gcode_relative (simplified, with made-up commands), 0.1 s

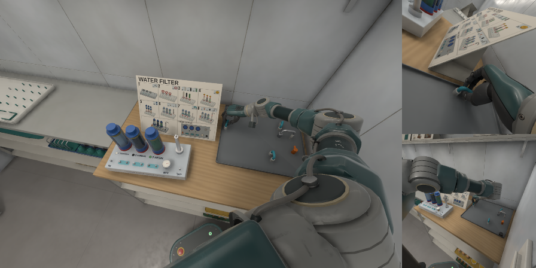R 540 -416 49, 19 14 -97, 76 60 24, 8, tips 15 35 124, 24 58 125, 6 58 125, -10 40 66, -21 39 59. Base. Head -27 56. Camera 117 -38 738, 50 -25 -83, -45 -89 0

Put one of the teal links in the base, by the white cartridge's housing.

G91 G1 X0.1 Y-0.6 Z1.5 A0.0 B0.0 C0.0 S0.0
M100 (thumb) -0.8 1.1 -0.6
M100 (index) -0.8 -1.1 -1.2
M100 (middle) 0.0 -1.4 -0.5
